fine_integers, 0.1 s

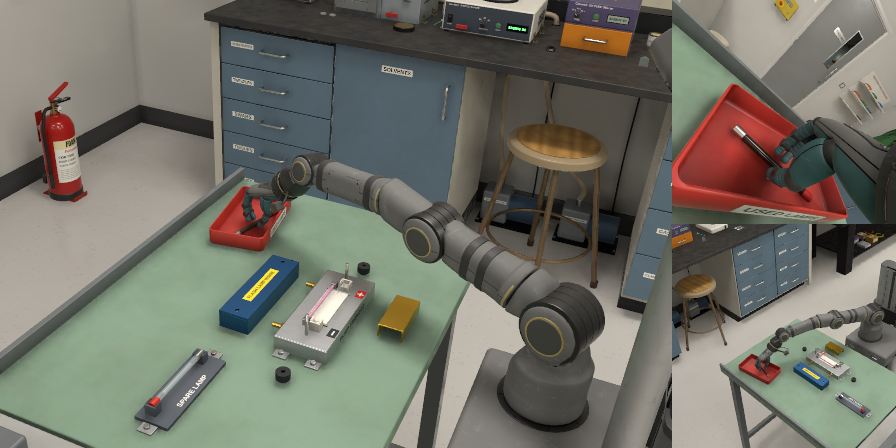R 728 -238 20, 18 -5 -98, 95 -25 19, 17, tips 13 25 104, 18 56 106, 4 54 105. Base. Camera 43 1015 842, 32 -80 -50, -92 -40 5
72757,-23791,1974,23681,18159,1686,1715,1286,2496,10432,1811,5555,10605,401,5388,10489,0,0,0

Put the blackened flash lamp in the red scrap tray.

72703,-23846,3423,23682,18157,1685,2143,1289,2226,10426,1811,5655,10505,401,5588,10489,-2,-15,-3
